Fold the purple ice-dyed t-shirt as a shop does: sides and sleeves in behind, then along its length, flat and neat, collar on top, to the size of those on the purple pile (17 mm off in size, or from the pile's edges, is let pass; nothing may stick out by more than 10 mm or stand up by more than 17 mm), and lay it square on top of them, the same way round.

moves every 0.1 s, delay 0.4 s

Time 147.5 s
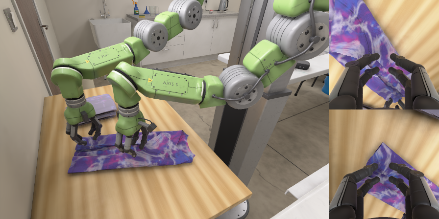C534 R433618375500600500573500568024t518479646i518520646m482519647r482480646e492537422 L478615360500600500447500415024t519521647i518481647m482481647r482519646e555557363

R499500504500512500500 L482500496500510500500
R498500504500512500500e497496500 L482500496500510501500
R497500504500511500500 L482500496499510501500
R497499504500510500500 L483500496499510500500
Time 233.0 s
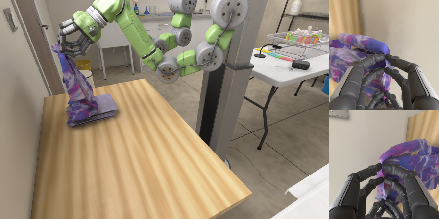C534 R402548440427557463551582525000t518490645i518505642m482506643r482492644e492567497 L416548413427557463449418474000t518509645i518493643m482493643r482508644e509573434

R502484500e499485500 L501485500e500485499
R502485500e499485500 L501485500e500485499
R501484501e499484500 L502483501e499484499
R501483501e499484500 L502483501e499484499
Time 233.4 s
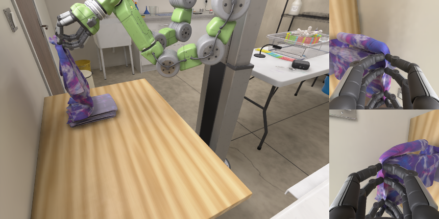C534 R402541440427557463551582526000t518490645i518505642m482506643r482492644e492560497 L415541413427557463448418475000t518509645i518493643m482493643r482508644e509566434

R501484501e499484500 L501484501e499485499
R501485500e499485500 L501485500e499485499
R501485500e499486500 L501485500e500485499
R502484500e499485500 L502484500e499485499
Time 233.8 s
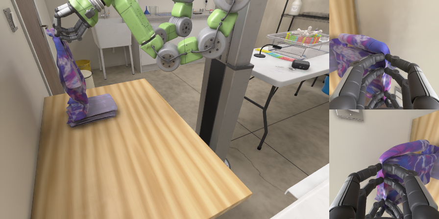C534 R402535440427557463551582526000t518490645i518505642m482506643r482492644e492554497 L416535413427557463449418474000t518509645i518493643m482493643r482508644e509560434

R502484500e499485500 L502484500e499485499
R502484500e499485500 L502484500e499485499
R501485501e499485500 L501485500e499485499
R501485501e499485500 L501485500e499485499
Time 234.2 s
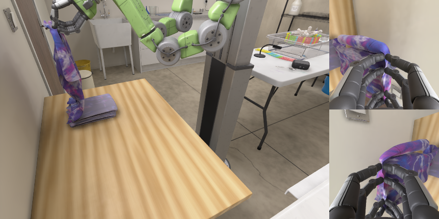C534 R402529440427557463551582526000t518490645i518505642m482506643r482492644e492548497 L415529413427558463448418475000t518509645i518493643m482493643r482508644e509554434

R501486501e499485500 L501485500e500486499
R501485500e499485500 L501485501e500486499
R501484500e499485500 L502485501e500485499
R502487500e500487501 L502488500e501487499
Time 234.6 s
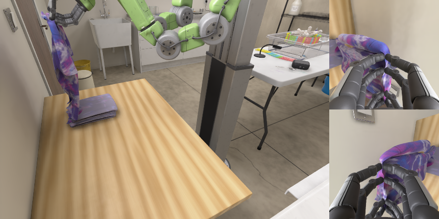C534 R402522440427557463551582526000t518490645i518505642m482506643r482492644e492542497 L415523413427557463448418474000t518509645i518493643m482493643r482508644e509548434

Re501491502 L502493500e502491499
hold
hold
hold
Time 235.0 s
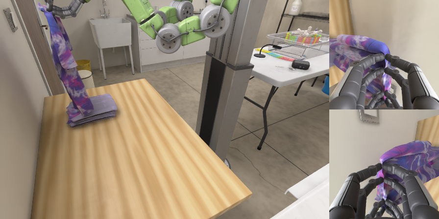C534 R402516440427557463551582526000t518490645i518505642m482506643r482492644e492535497 L416517413427557463448418474000t518509645i518493643m482493643r482508644e509542434

hold
hold
hold
hold
